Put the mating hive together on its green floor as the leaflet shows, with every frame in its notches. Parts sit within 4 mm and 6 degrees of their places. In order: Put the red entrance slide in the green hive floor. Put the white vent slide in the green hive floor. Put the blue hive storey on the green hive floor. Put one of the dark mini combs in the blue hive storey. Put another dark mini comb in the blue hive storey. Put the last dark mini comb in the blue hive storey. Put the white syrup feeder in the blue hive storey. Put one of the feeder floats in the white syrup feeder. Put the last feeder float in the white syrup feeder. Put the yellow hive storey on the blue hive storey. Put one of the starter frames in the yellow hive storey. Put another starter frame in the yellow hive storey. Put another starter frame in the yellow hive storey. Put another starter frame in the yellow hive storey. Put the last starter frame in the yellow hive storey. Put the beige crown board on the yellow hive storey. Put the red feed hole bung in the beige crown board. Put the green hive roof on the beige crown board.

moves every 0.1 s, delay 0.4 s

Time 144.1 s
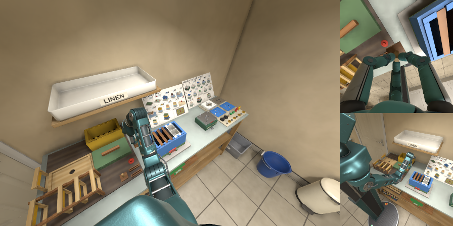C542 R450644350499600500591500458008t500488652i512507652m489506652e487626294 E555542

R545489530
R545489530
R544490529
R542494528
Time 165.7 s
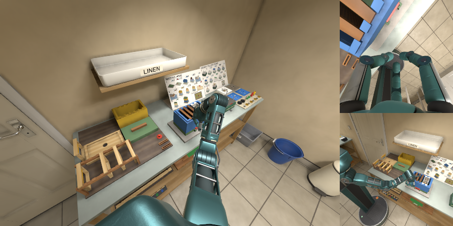C542 R547634366510599503570495429017t500484652i514508653m485509652e538615304 E555542

B500500508
B501500518
B500500531
B500500542
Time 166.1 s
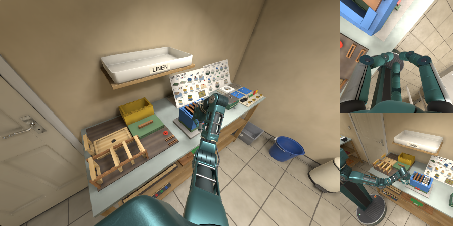C542 R547634366510599503570495429017t500484652i514508653m485509652e537616303 E555542

R496499500 B500500552
B500500561
B500500567
B500500573
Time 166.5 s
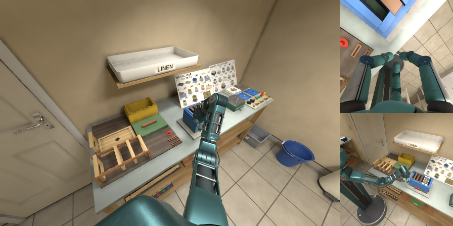C542 R546634366509600503570495429017t500484652i514508653m485509652e536615301 E555542

B500500577
B500500579
B500500580
B500500579
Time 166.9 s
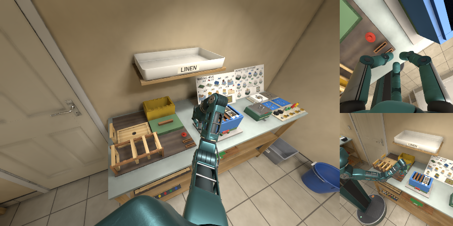C542 R546634366509600503570495429017t500484652i514508653m485509652e537615301 E555542

B500500576
B500500571
B500500565
B500500557
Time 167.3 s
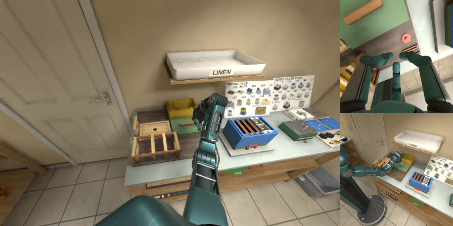C542 R546634366509600502570495429017t500484652i514508653m485509652e538615301 E555542

B500500547
B500500537
R501500499 B500500526
B500500515
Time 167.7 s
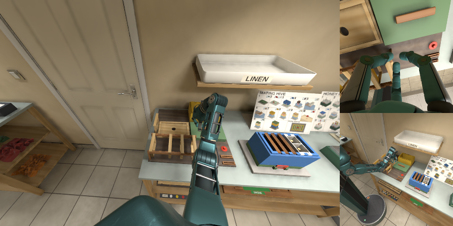C542 R546634366510600502570495429017t500484652i514508653m485509652e537615301 E555542

R502500499
hold
hold
hold
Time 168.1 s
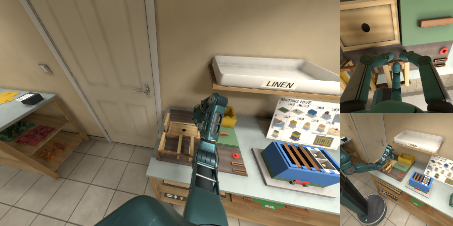C542 R546634366510600502570495429017t500484652i514508653m485509652e536615302 E555542

hold
R505501502502504499500t500498500i502501499m499501500
R511502505503508499500t500492500i507504499m494504500
R517504508505512498500t500487500i512507500m489506500
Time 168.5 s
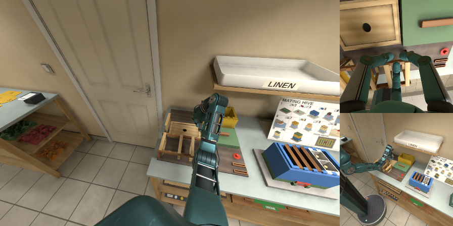C542 R546634366509600503570495429017t500484652i514508653m485509652e535615302 E555542

R522505511507515497500t500484500i514508500m486508500
R524506512509516497500t500489500
R524506512509517498500
R524506512509517498500
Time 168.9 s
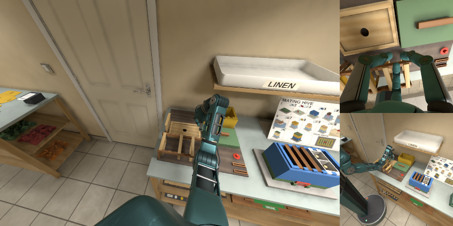C542 R549635367511599505564497424024t500479652i518510652m482510652e536616302 E555542

R525505513509517499500
R526504514509517499500
R527504515509517499500
R528503518510516500500
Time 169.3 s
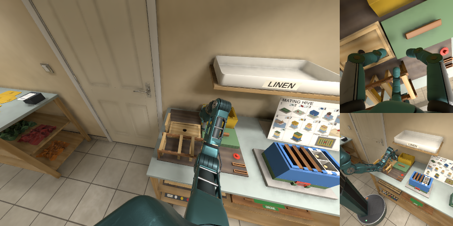C542 R560637373516598513544505410051t500466652i529517652m471517652e537619299 E555542

R531501521510516500500
R534497526509516501500
R537494530509515502500
R534492529508513502500
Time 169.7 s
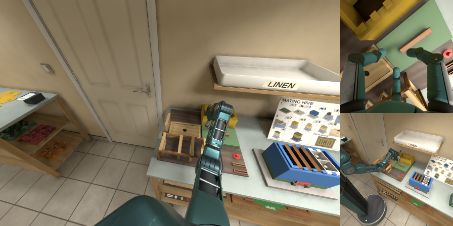C542 R569639378521596520523515404052t500466652i530517652m470517652e539619298 E555542

R527494524506510501500
R516500515504506501500
R507507507
R502507502
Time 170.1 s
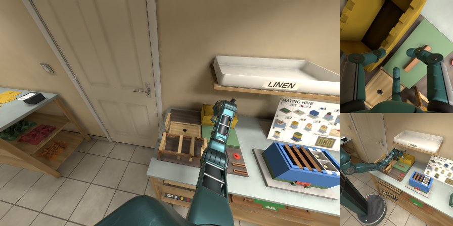C542 R586638391524593528498529404052t500466652i530517652m470517652e543612301 E555542

hold
hold
hold
R500502500
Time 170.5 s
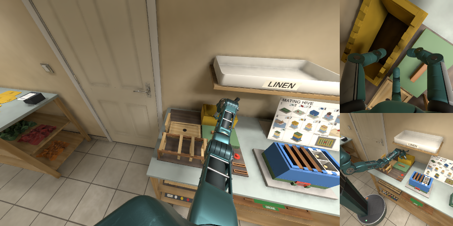C542 R592639397525592530490533406052t500466652i530517652m470517652e546603305 E555542

R499505501
R499510501
R500514501
R500516500
R500516499
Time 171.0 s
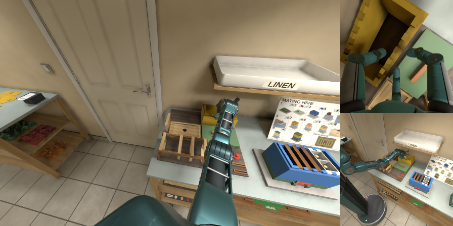C542 R592639397525592530490533406052t500466652i530517652m470517652e546603305 E555542

R500516499
R500513500
R500507500
R500502500
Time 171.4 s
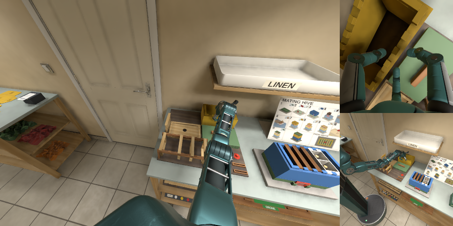C542 R592645397525592530490533406052t500466652i530517652m470517652e546604305 E555542

hold
hold
hold
hold
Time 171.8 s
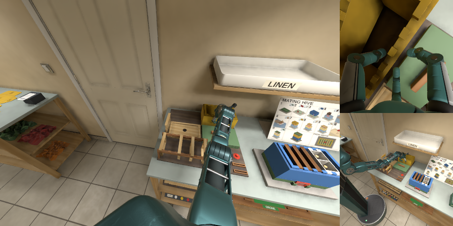C542 R592650397525592530490533406052t500466652i530517652m470517652e546605304 E555542

R500499501
hold
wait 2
Rt500506503i495497502m505497502
hold
